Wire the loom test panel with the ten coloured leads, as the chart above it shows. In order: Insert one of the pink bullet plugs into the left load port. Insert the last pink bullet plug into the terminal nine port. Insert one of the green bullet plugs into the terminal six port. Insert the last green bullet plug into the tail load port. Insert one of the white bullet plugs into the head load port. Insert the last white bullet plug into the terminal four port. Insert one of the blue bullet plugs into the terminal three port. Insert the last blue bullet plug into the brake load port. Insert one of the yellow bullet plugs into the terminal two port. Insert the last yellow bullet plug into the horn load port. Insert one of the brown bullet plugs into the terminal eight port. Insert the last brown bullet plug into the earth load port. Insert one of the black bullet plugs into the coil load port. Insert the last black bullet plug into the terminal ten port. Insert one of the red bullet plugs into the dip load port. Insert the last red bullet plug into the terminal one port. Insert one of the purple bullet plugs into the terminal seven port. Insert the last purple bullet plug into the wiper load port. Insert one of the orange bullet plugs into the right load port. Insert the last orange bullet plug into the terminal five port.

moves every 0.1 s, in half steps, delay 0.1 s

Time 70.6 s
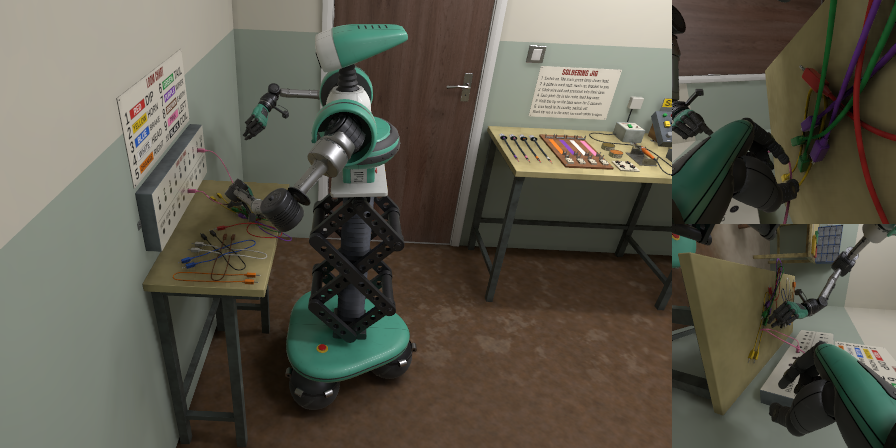C531 R419699740429567477531500405010t515529624i515565626m506544574r490540566l478539560e525665781 L416734662440567544440499420011t515472624i515435625m506456574r490460566l479461559e471676554

hold
L507508494
L513518488500498500500
L512522490
L506520496
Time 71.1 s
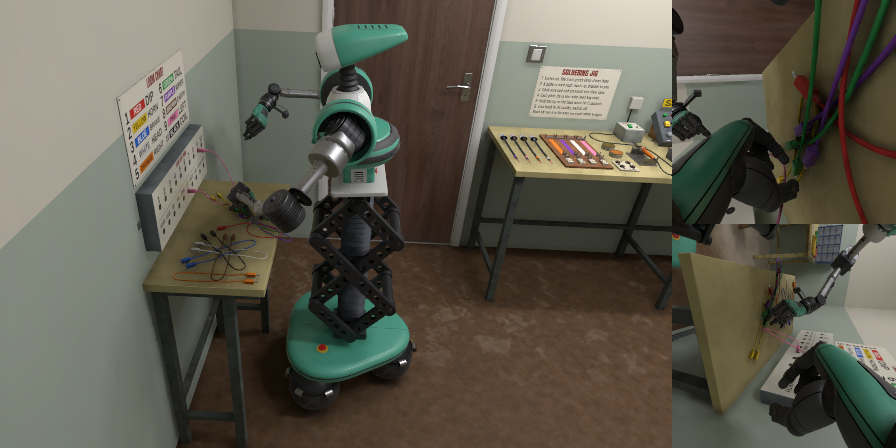C531 R419699740429567477531500405010t515529624i515565626m506544574r490540566l478539560e525664781 L418737661440567544441499419011t515472624i515435625m506456574r490460566l479461559e472677553

L500514500
L500512500
hold
hold
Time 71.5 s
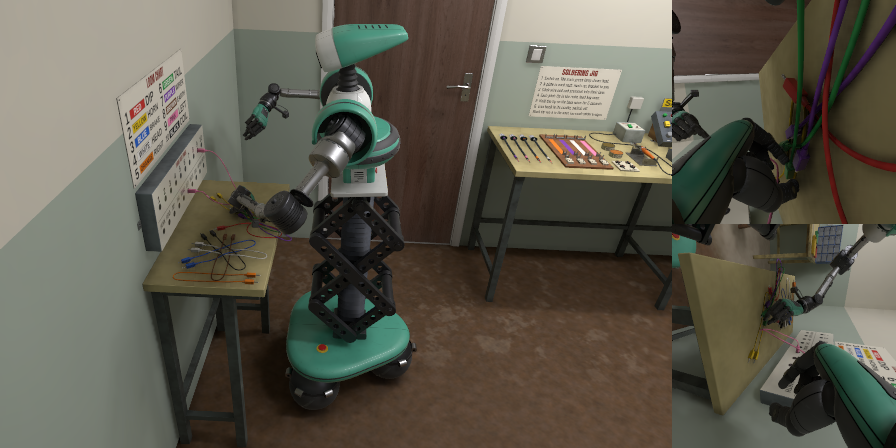C531 R419699740429567477531500405010t515529624i515565626m506544574r490540566l478539560e525664781 L418739660440567544441500419010t515472624i515436625m506456574r490460566l479461559e473678554

Lt500497500i500501500
Lt500495500i500504500
hold
L503506499t500495500i500503500
Lt500496500i500499500
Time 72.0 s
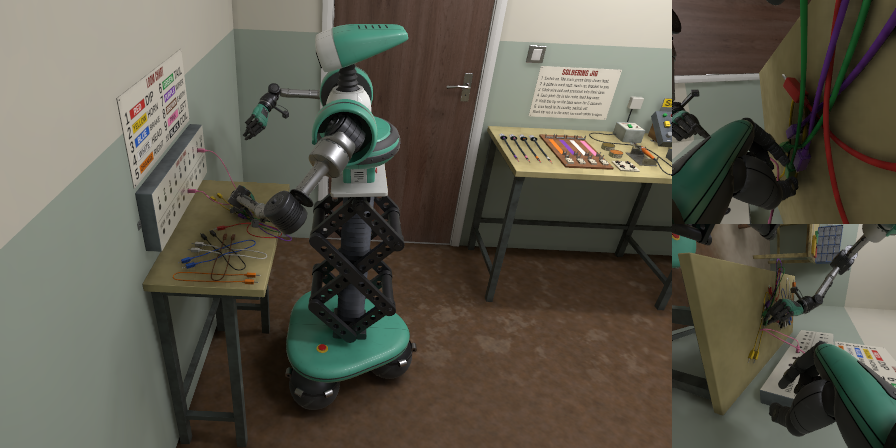C531 R419699740429567477531500405010t515529624i515565626m506544574r490540566l478539560e525664781 L418739661440567544441500419005t515468624i515439625m506456574r490460566l479461559e473678554

Lt500496500
Lt501495498i501504499
Lt502486494i503515495m500500497r500500498l500500498
Lt503477490i505524490r500500497l501500497
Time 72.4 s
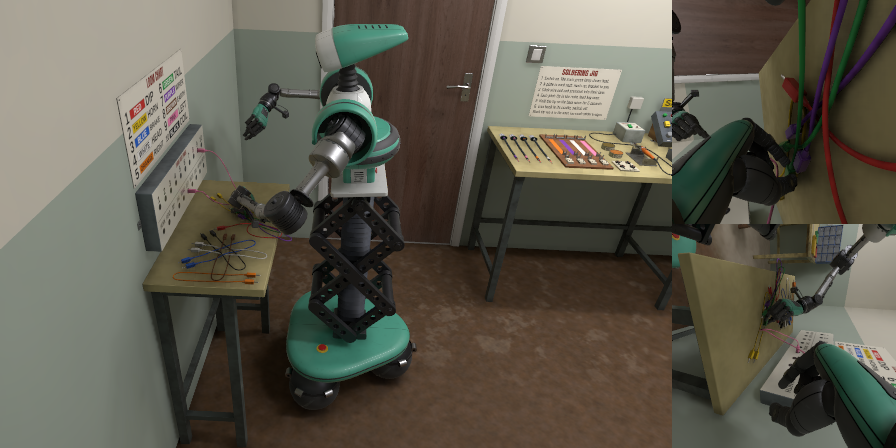C531 R419699740429567477531500405010t515529624i515565626m506544574r490540566l478539560e525664781 L418739660440567544441500419001t515464625i516440625m506456574r490460566l479461559e473678554

Lt503474489i505524489m500500497
Lt503474489m500500497r500500497l501499497
Lm500500497r500500497
Lm500500497l500500498
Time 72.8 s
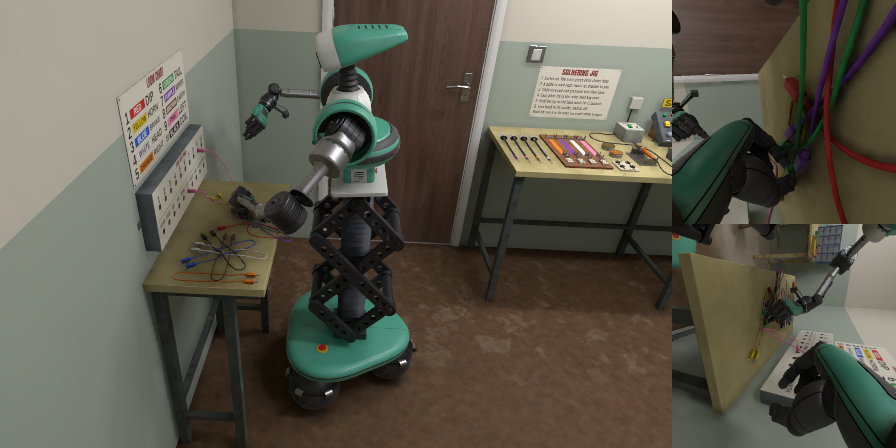C531 R419699740429567477531500405010t515529624i515565626m506544574r490540566l478539560e525664781 L418739660440567544441500419000t515464624i516443624m507456571r490460563l479461556e473678554

Lt504473488i505523489m500500497r500500497l500500498
hold
Li505524489m500500497r500499497l500499498
hold
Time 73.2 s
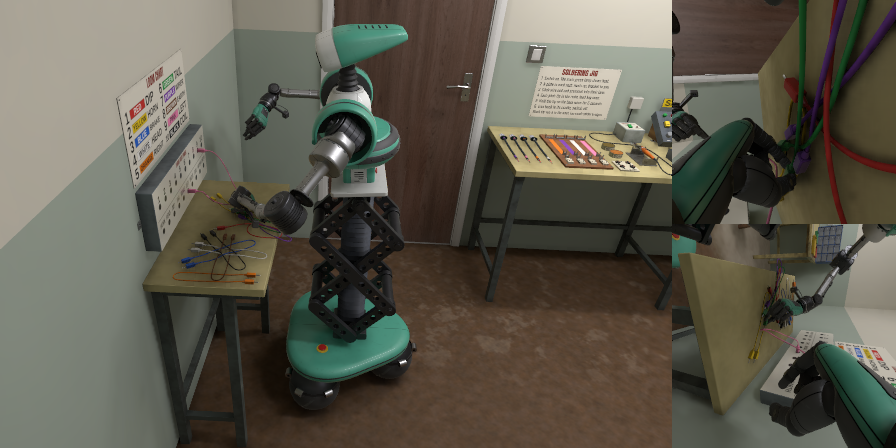C531 R419699740429567477531500405010t515529624i515565626m506544574r490540566l478539560e525664781 L418739660440567544441500419000t515464624i516443624m507456567r490460559l479460554e473678554

L500500500m500500497l500499498
L500484500r499499498
L503464499
L508442490500494496500t502481493i503518493m500499498l500499499
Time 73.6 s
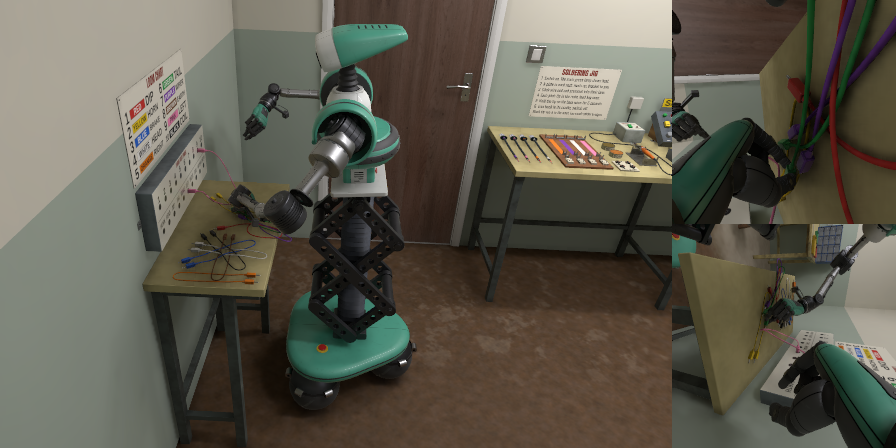C531 R419699740429567477531500405010t515529624i515565626m506544574r490540566l478539560e525664781 L418737660440567544441500419000t515463624i516443625m507456564r490458557l478459551e473678553

L516428480499488491500t502488497i502510497r500499499
L522416470499484487500r500498499
L529408464498480482500t502487496i502513496
L529406462499478480500t502484494i502516494r500499500e523440455
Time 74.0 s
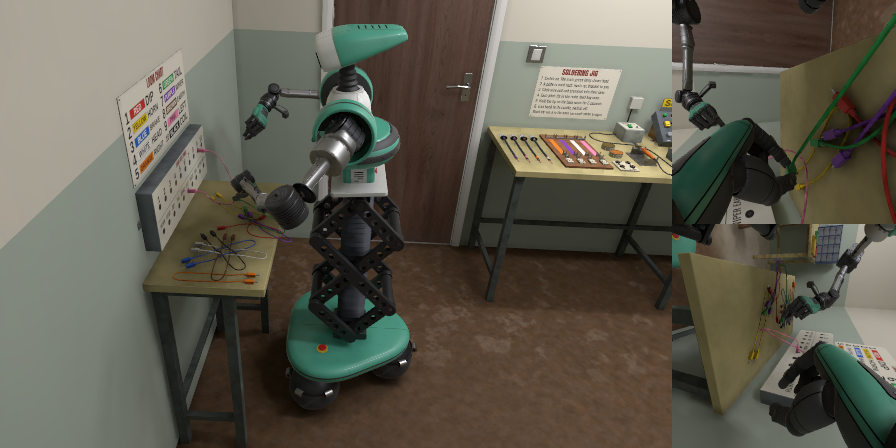C531 R419699740429567477531500405010t515529624i515565626m506544574r490540566l478539560e525664781 L422721655441572537449503414000t515463624i516441625m507455562r490457556l478458551e475670547

L529404462498480482500t502481493i503519492m500500501
L526402465498482482500t503479491i504521490
L524400471496484483500t503476490i504524489
L523398474495488485500t504474488i505526488
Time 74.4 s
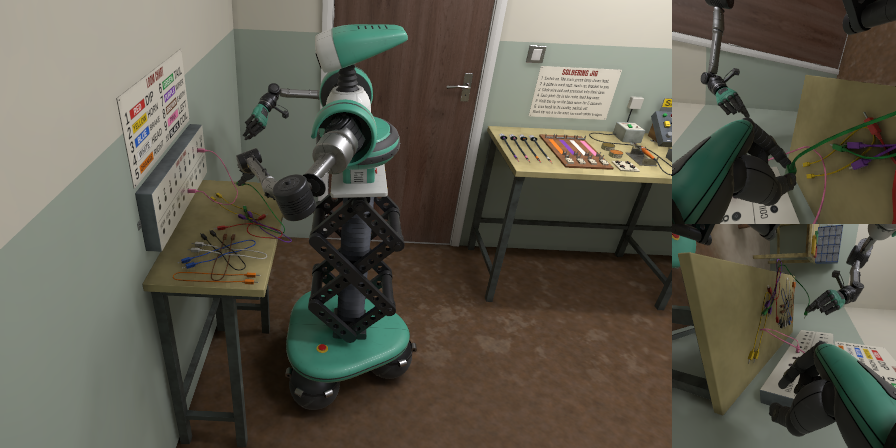C531 R419699740429567477531500405010t515529624i515565626m506544574r490540566l478539560e525665781 L428701647447580528462507408000t514463624i517442625m507455563r490457556l478458551e481657538

L520398476493490485500
L517396479493490485500
L514396480492492486500
L516396480492494486500
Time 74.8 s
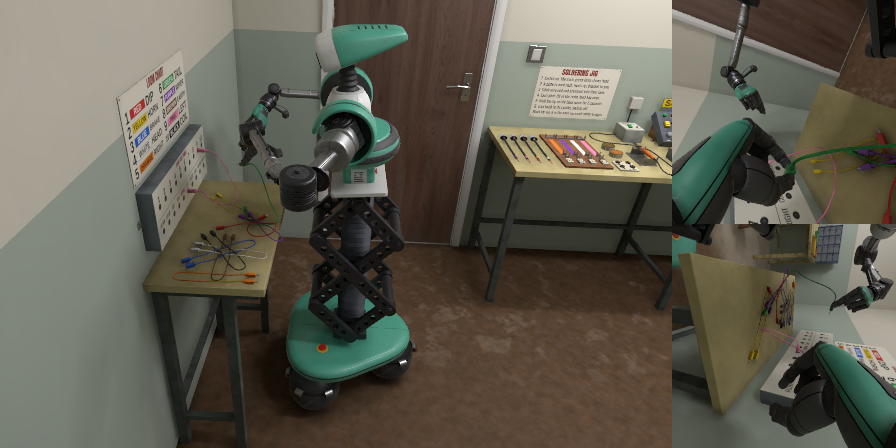C531 R419699740429567477531500405010t515529624i515565626m506544574r490540566l478539560e525665781 L432679641453586520471506405000t513462624i516442625m507455563r490457556l478458551e483649535

L515394482492494486500e480466507
L513394483492494486500e475464510
L513392483490494486500
L513392483490494488500
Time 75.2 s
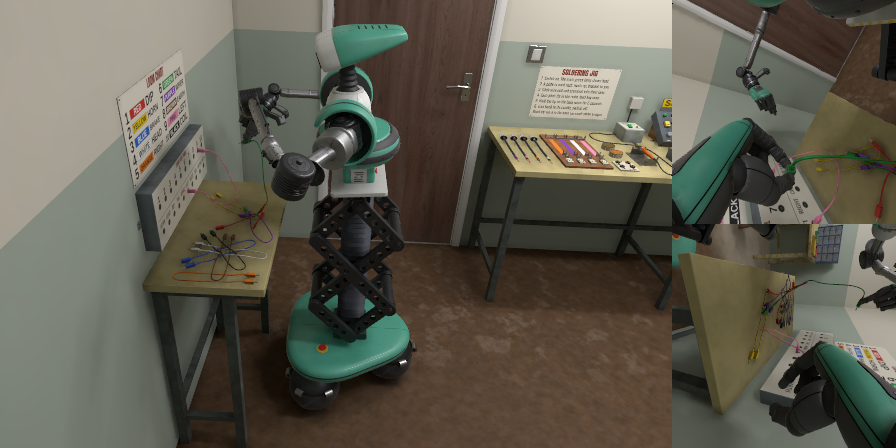C531 R419699740429567477531500405010t515529624i515565626m506544574r490540566l478539560e525665781 L436656637461591513476503403000t513462624i516442625m507455563r490457556l478458551e480642536

L512394485490496488500t507475489
L512394485492496486500
L512394485492494486500e463450531
L513394483490494488500
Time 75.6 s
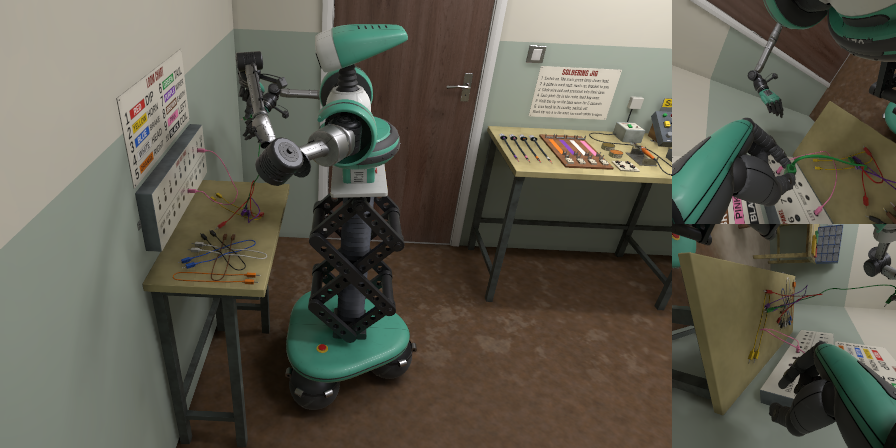C531 R419699740429567477531500405010t515529624i515565626m506544574r490540566l478539560e525665781 L439634633470595506480499402000t514462624i516442625m507455563r490457556l478458551e471634542

L515394484490494488500
L514394486492494488500
L512396485492494488500
L509408486492494488500e488440538
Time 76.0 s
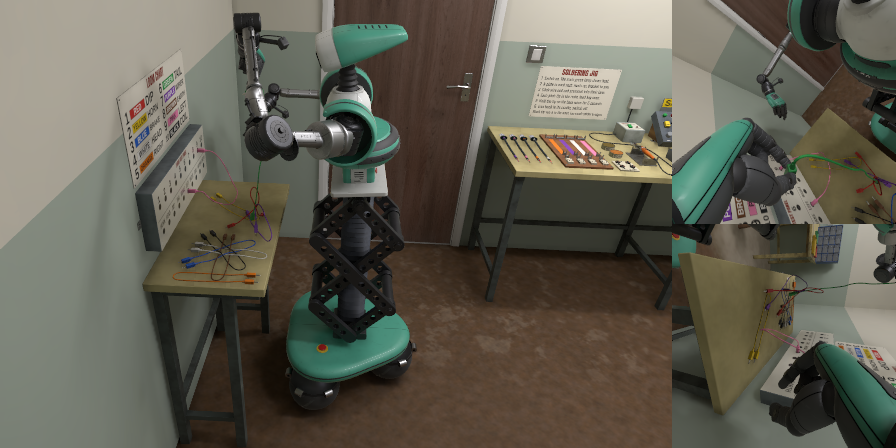C531 R419699740429567477531500405010t515529624i515565626m506544574r490540566l478539560e525664781 L442611629478598498484494402000t515463624i516442625m507455563r490457556l478458551e464622550

L509422488493494491500
L508440490496496494500
L507456492498498495500
L504476495
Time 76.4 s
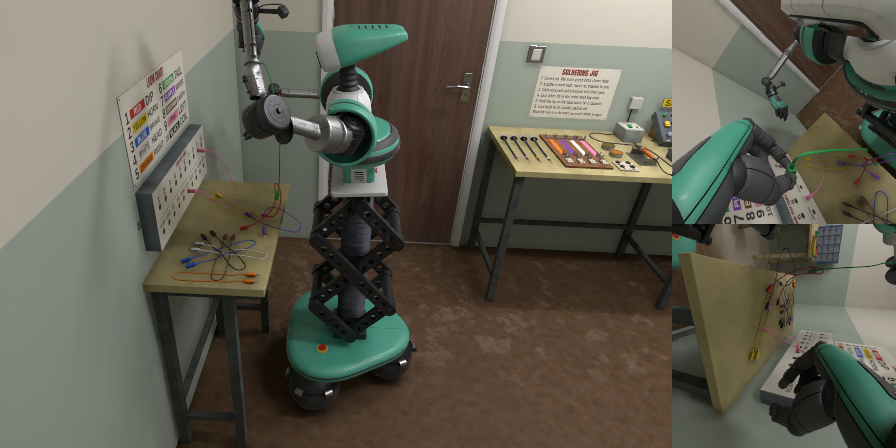C531 R419699740429567477531500405010t515529624i515565626m506544574r490540566l478539560e525664781 L444597627484599493487491401000t515463624i516442625m507455563r490457556l478458551e462611557

hold
hold
L500500500
hold
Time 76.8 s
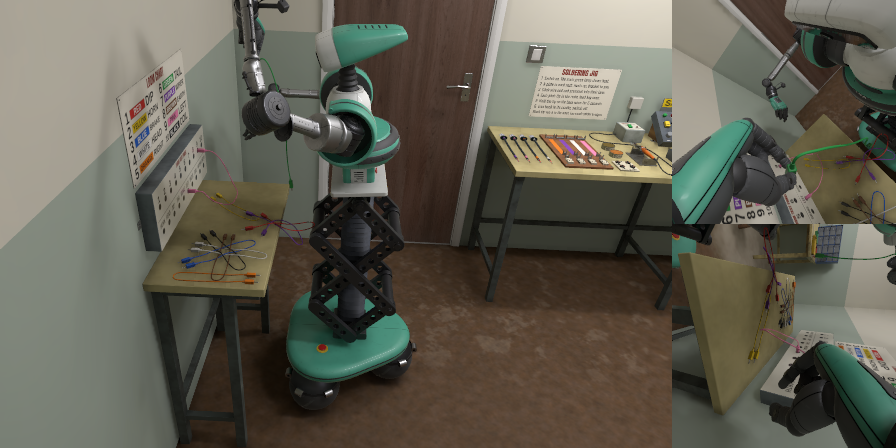C531 R419699740429567477531500405010t515529624i515565626m506544574r490540566l478539560e525664781 L444594626486599493487491401000t515463624i516442625m507455563r490457556l478458551e462609559

hold
hold
hold
hold
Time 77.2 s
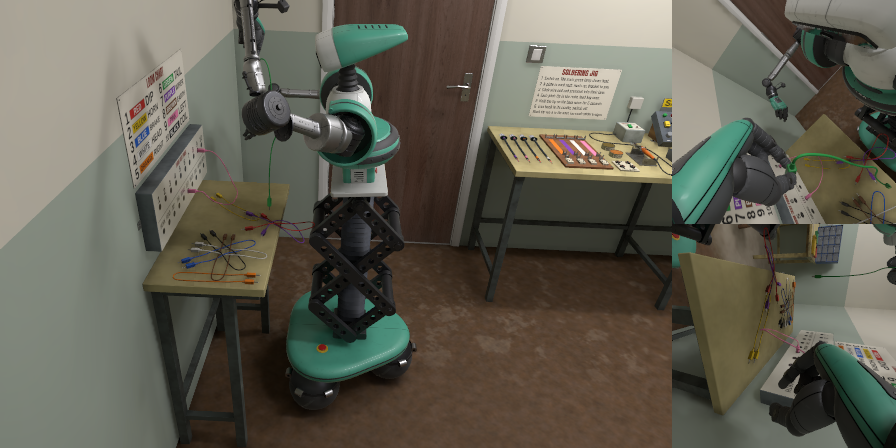C531 R419699740429567477531500405010t515529624i515565626m506544574r490540566l478539560e525664781 L444594626486599493487491401000t515463624i516442625m507455563r490457556l478458551e462609559

hold
hold
hold
hold
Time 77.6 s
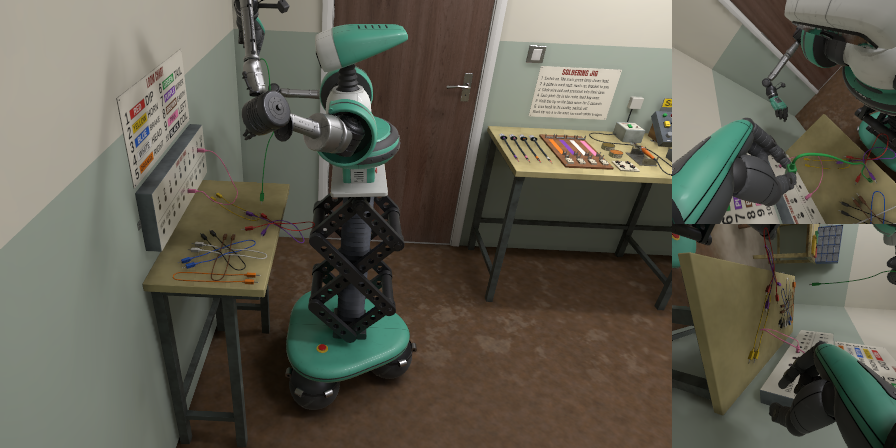C531 R419699740429567477531500405010t515529624i515565626m506544574r490540566l478539560e525664781 L444594626486599493487491401000t515463624i516442625m507455563r490457556l478458551e462609559

hold
hold
hold
hold
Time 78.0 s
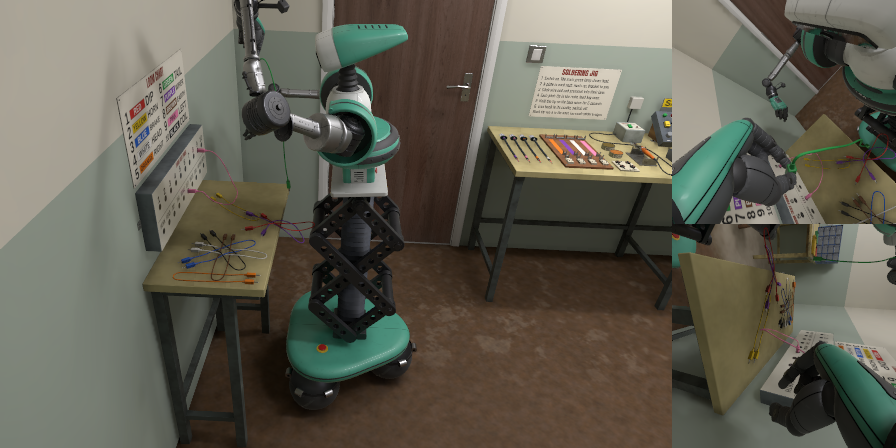C531 R419699740429567477531500405010t515529624i515565626m506544574r490540566l478539560e525664781 L444594626486599493487491401000t515463624i516442625m507455563r490457556l478458551e462609559

hold
Lt503475488i505526487
hold
hold
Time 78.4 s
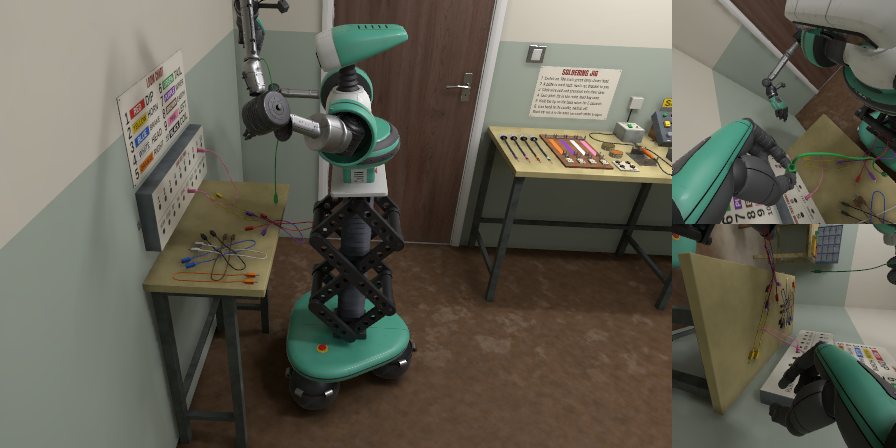C531 R419699740429567477531500405010t515529624i515565626m506544574r490540566l478539560e525664781 L444594626486599493487491401000t515463624i516442625m507455563r490457556l478458551e462609559

hold
hold
hold
hold
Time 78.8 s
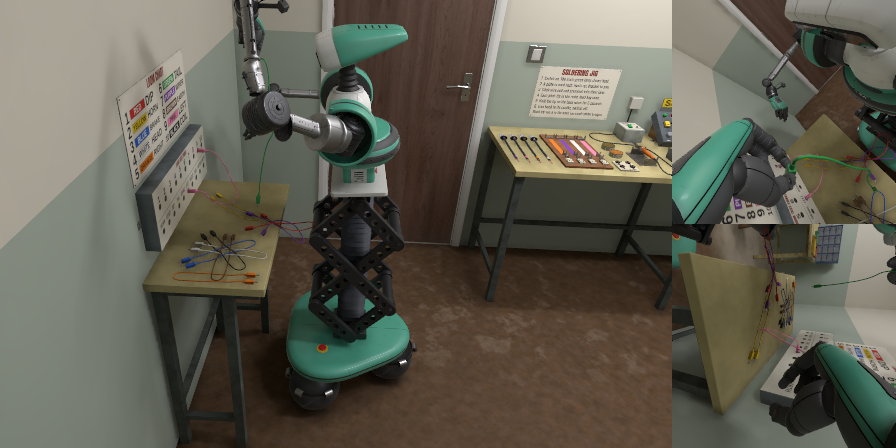C531 R419699740429567477531500405010t515529624i515565626m506544574r490540566l478539560e525664781 L444594626486599493487491401000t514463623i517442625m507455563r490457556l478458551e462609559

hold
hold
hold
hold
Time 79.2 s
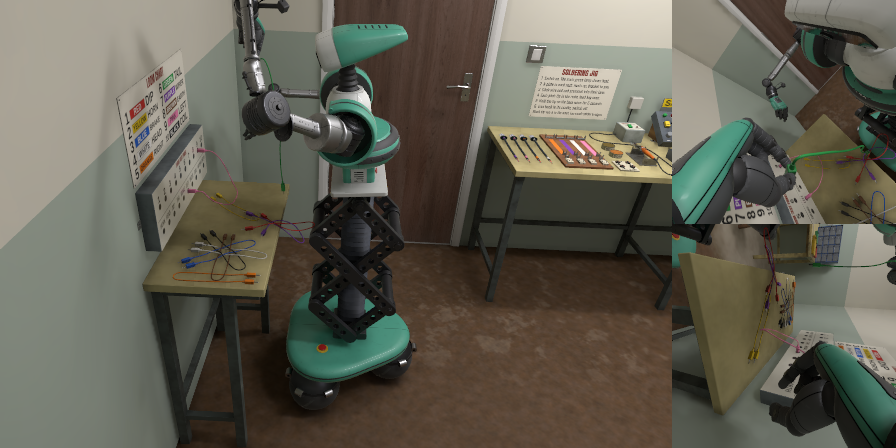C531 R419699740429567477531500405010t515529624i515565626m506544574r490540566l478539560e525664781 L444594626486599493487491401000t514463623i517442625m507455563r490457556l478458551e462609559

hold
hold
Lt505475489
hold
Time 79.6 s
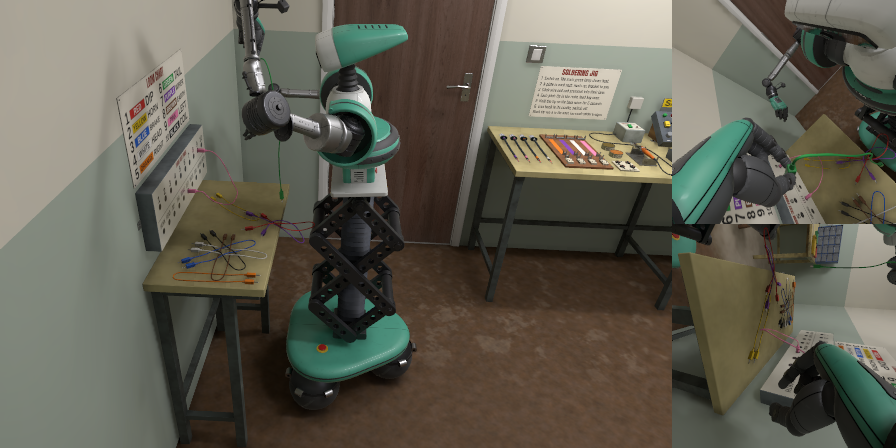C531 R419699740429567477531500405010t515529624i515565626m506544574r490540566l478539560e525664781 L444594626486599493487491401000t514463623i517442625m507455563r490457556l478458551e462609559

hold
hold
hold
hold
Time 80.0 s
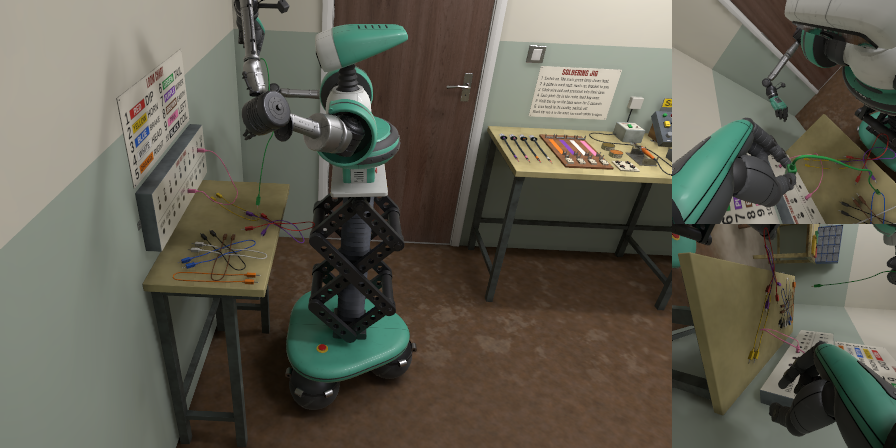C531 R419699740429567477531500405010t515529624i515565626m506544574r490540566l478539560e525664781 L444594626486599493487491401000t515463623i517442625m507455563r490457556l478458551e462609559

hold
hold
hold
hold
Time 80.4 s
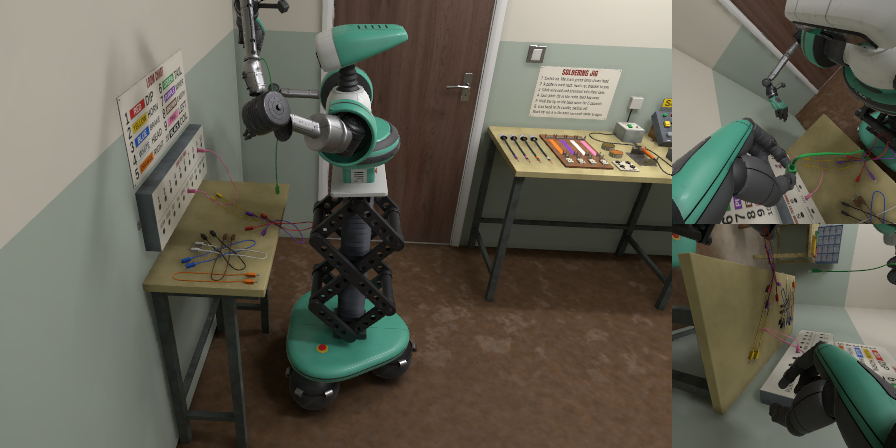C531 R419699740429567477531500405010t515529624i515565626m506544574r490540566l478539560e525664781 L444594626486599493487491401000t515463623i517442625m507455563r490457556l478458551e462609559

hold
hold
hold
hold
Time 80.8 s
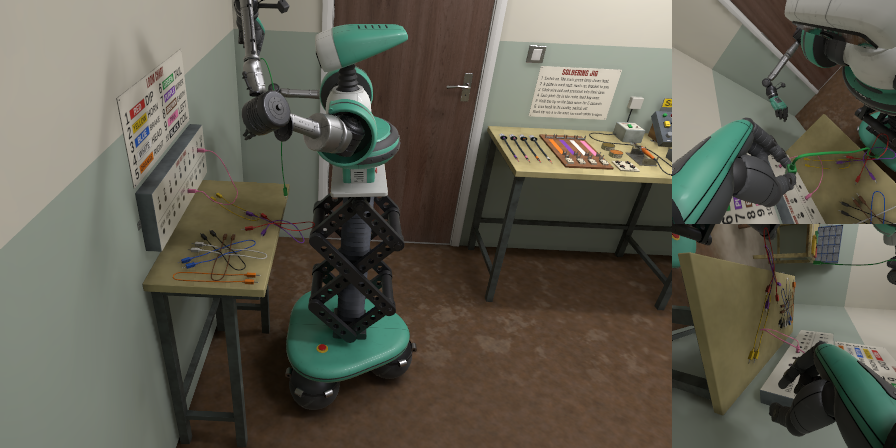C531 R419699740429567477531500405010t515529624i515565626m506544574r490540566l478539560e525664781 L444594626486599493487491401000t515463623i517442625m507455563r490457556l478458551e462609559

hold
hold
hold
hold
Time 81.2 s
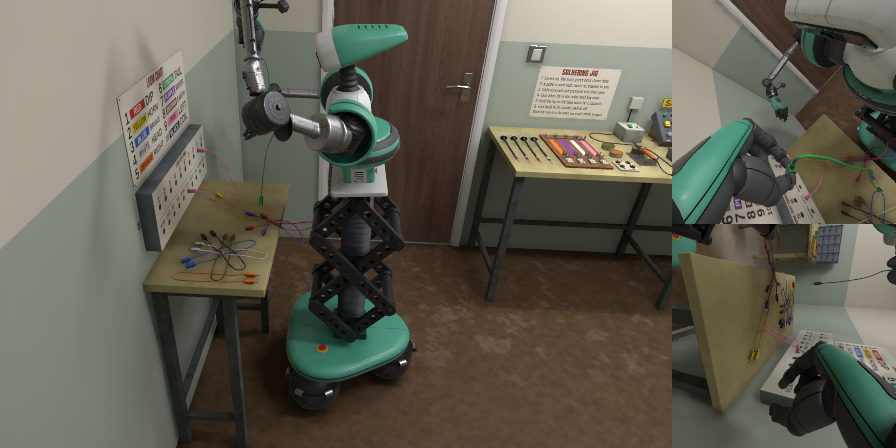C531 R419699740429567477531500405010t515529624i515565626m506544574r490540566l478539560e525664781 L444594626486599493487491401000t515463623i517442625m507455563r490457556l478458551e462609559

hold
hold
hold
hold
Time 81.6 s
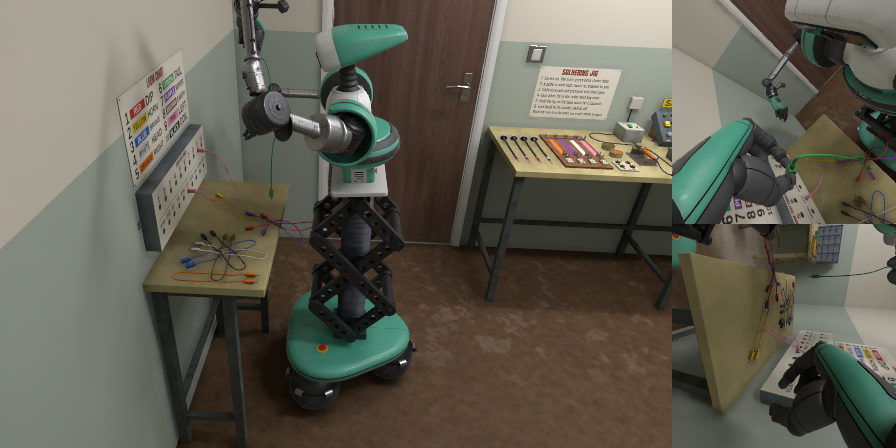C531 R419699740429567477531500405010t515529624i515565626m506544574r490540566l478539560e525664781 L444594626486599493487491401000t515463623i517442625m507455563r490457556l478458551e462609559

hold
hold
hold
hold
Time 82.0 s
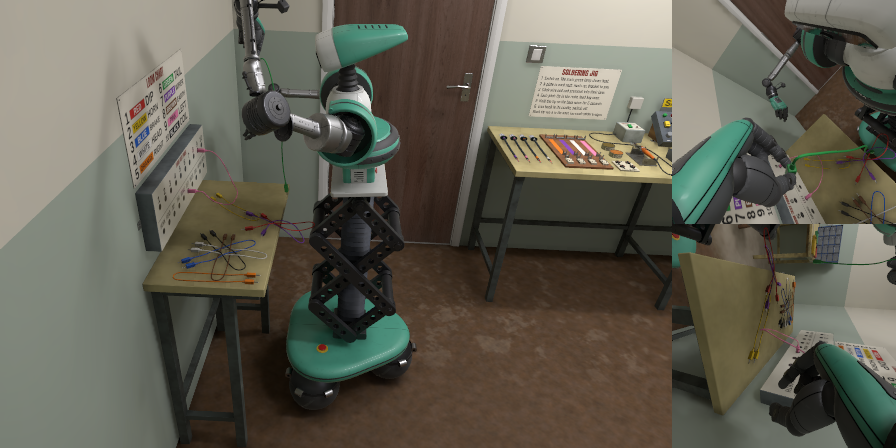C531 R419699740429567477531500405010t515529624i515565626m506544574r490540566l478539560e525664781 L444594626486599493487491401000t515463623i517442625m507455563r490457556l478458551e462609559

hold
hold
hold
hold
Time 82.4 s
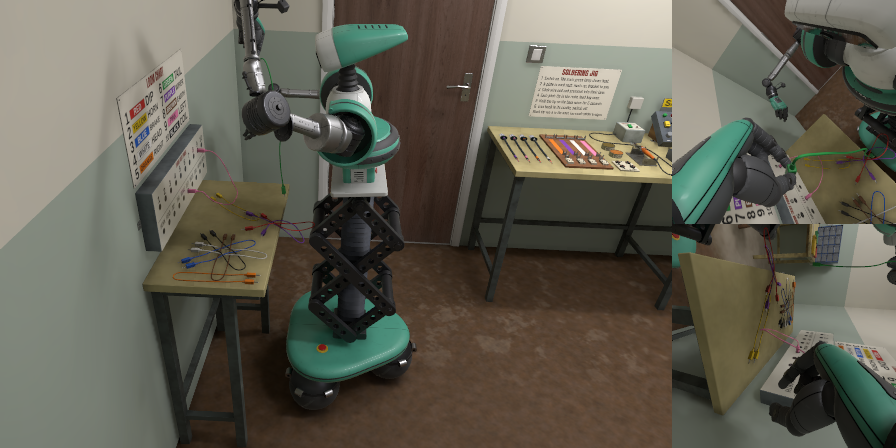C531 R419699740429567477531500405010t515529624i515565626m506544574r490540566l478539560e525664781 L444594626486599493487491401000t515463623i517442625m507455563r490457556l478458551e462609559

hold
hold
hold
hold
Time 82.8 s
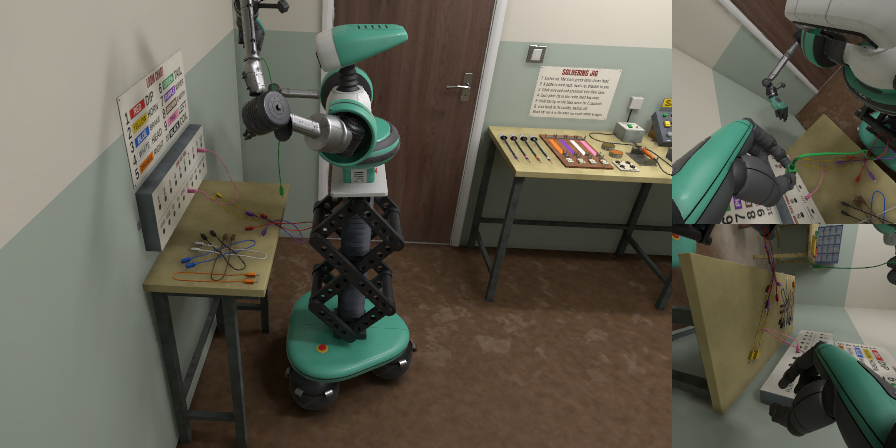C531 R419699740429567477531500405010t515529624i515565626m506544574r490540566l478539560e525664781 L444594626486599493487491401000t515463623i517442625m507455563r490457556l478458551e462609559

Lt506475489
hold
hold
hold
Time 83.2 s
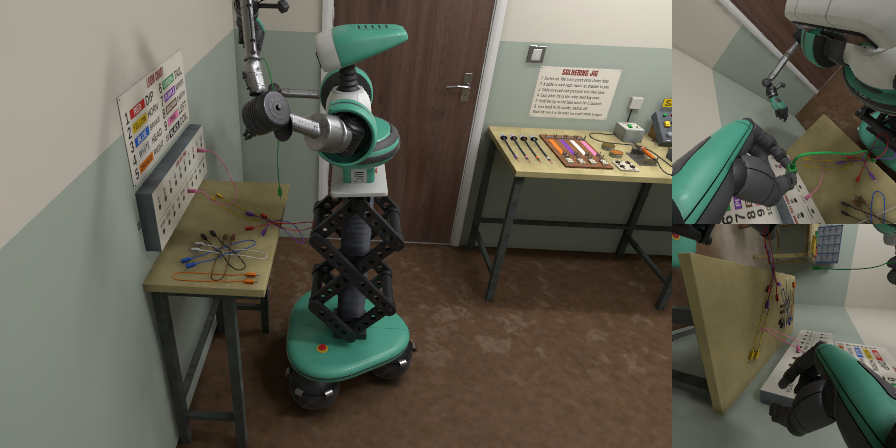C531 R419699740429567477531500405010t515529624i515565626m506544574r490540566l478539560e525664781 L444594626486599493487491401000t516463624i517442625m507455563r490457556l478458551e462609559

hold
hold
hold
hold
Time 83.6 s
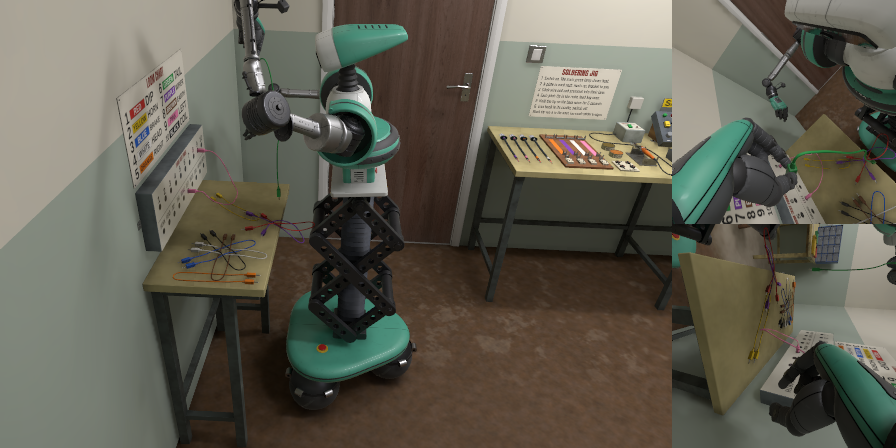C531 R419699740429567477531500405010t515529624i515565626m506544574r490540566l478539560e525664781 L444594626486599493487491401000t516463624i517442625m507455563r490457556l478458551e462609559

hold
hold
hold
Lt503474489
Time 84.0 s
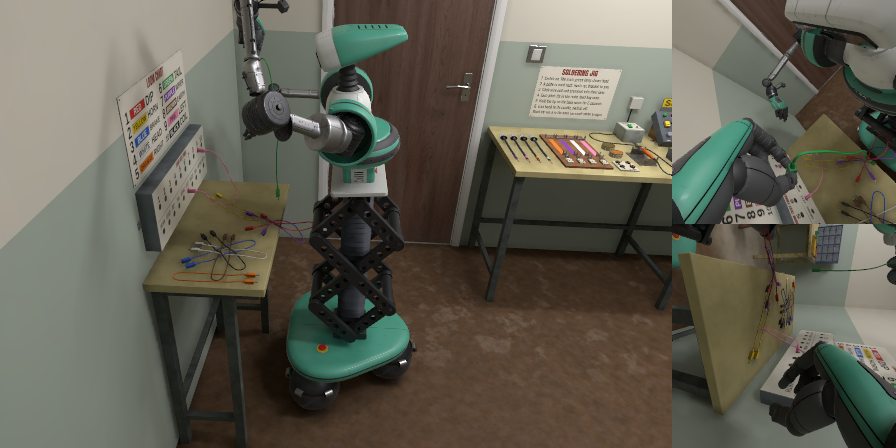C531 R419699740429567477531500405010t515529624i515565626m506544574r490540566l478539560e525664781 L444594626486599493487491401000t516463624i517442625m507455563r490457556l478458551e462609559

hold
hold
hold
hold
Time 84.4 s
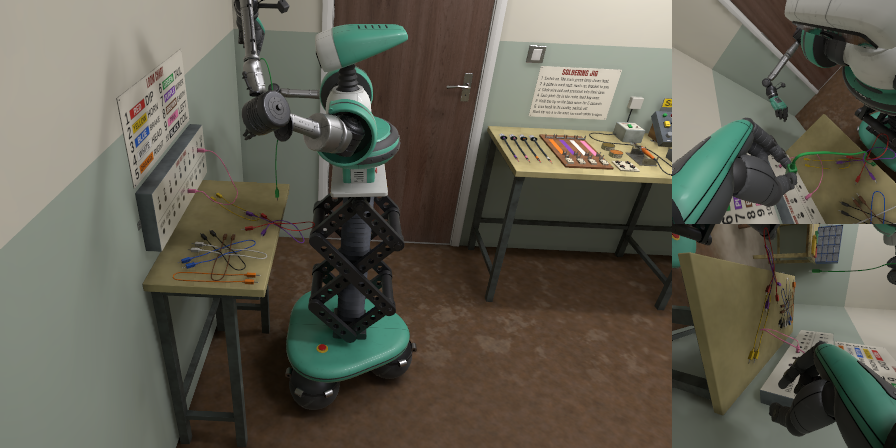C531 R419699740429567477531500405010t515529624i515565626m506544574r490540566l478539560e525664781 L444594626486599493487491401000t516463624i517442625m507455563r490457556l478458551e462609559

hold
hold
hold
hold
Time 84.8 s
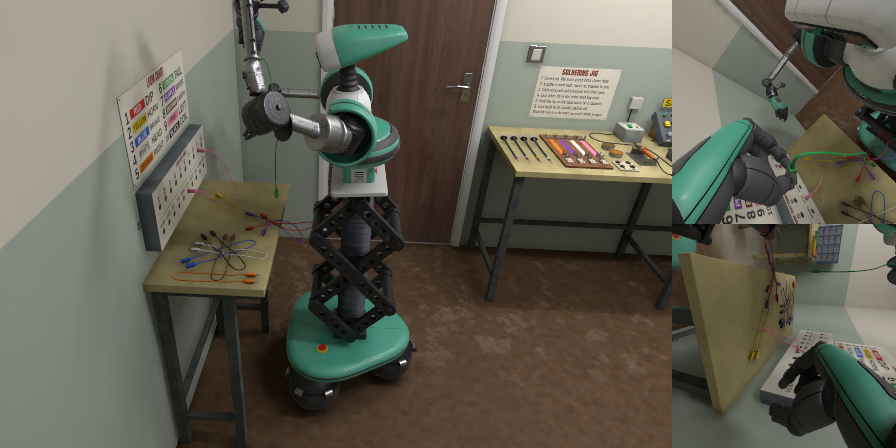C531 R419699740429567477531500405010t515529624i515565626m506544574r490540566l478539560e525664781 L444594626486599493487491401000t516463624i517442625m507455563r490457556l478458551e462609559

hold
hold
hold
hold
hold
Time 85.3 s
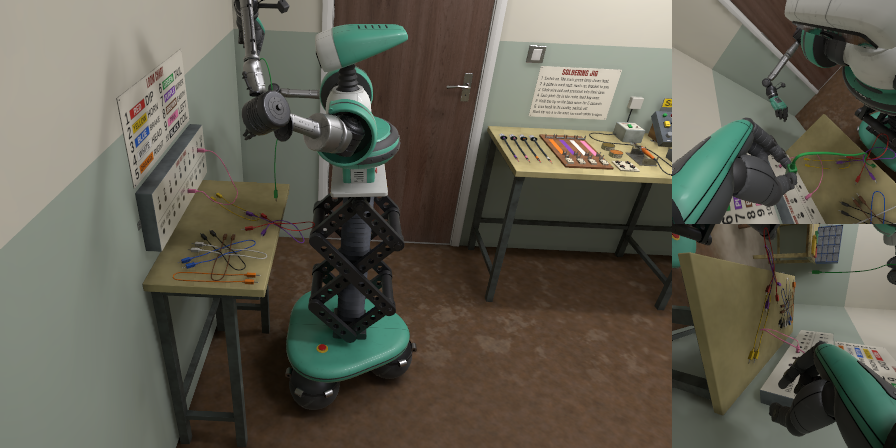C531 R419699740429567477531500405010t515529624i515565626m506544574r490540566l478539560e525664781 L444594626486599493487491401000t516463624i517442625m507455563r490457556l478458551e462609559

hold
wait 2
L499500504
L488506521499500502500
L475516542499498504500
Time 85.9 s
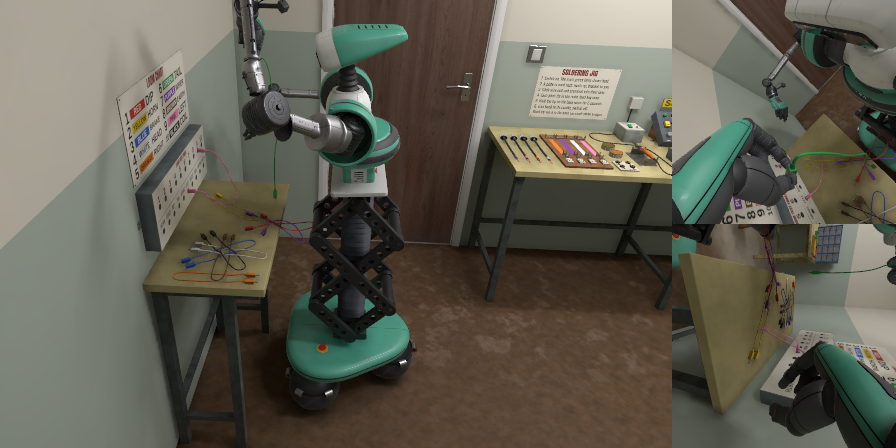C531 R419699740429567477531500405010t515529624i515565626m506544574r490540566l478539560e525664781 L444594627486599493487491401000t516463624i517442625m507455563r490457556l478458551e462609559

L464524567500498506500
L455530584500498506500t502477491i504523490e476494540
L452532591499498508500t502481493i503519492e476492546
L451534590501500509500t502478491i504522490e474496550
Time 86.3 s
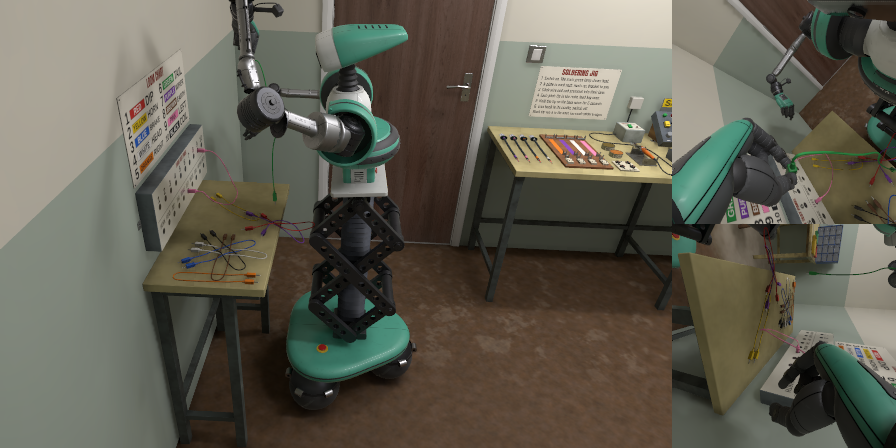C531 R419699740429567477531500405010t515529624i515565626m506544574r490540566l478539560e525664781 L437599640482598492488490401000t516463624i516442625m507455563r490457556l478458551e457608566

L453536589501500509500t503475489i505525488
L455544585501500509500t503474489i504526487
L465566568501504509500
L482590540500510506500
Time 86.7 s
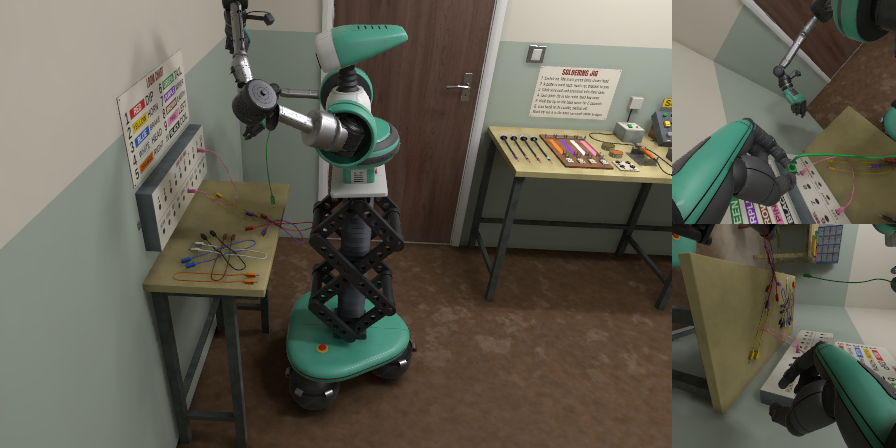C531 R419699740429567477531500405010t515529624i515565626m506544574r490540566l478539560e525665781 L427607659477597491489488401000t515463624i516442625m507455563r490457556l478458551e451608577

L511600494499516502500e495554457
L536598450501520498500
L551590421500520496500
L555582412498518495500
